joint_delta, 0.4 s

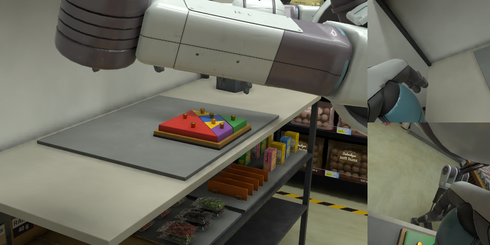R joints -57 83 84 106 117 -116 -129, 384 -603 163, 0 0 -100, -82 57 1, 52, tips 22 8 153, 21 108 154, 9 54 93. L joints 127 27 -79 122 69 -101 91, 597 -63 326, 0 0 -100, -100 0 0, 119, tips 22 14 152, 30 -130 154, 6 -130 154. Torso joints 448. Camera 280 1070 549, 15 -94 -30, -99 -17 2

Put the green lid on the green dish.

R533476527437546506620501t500500500i500500500m500500500 L510499505499506496499500 T493
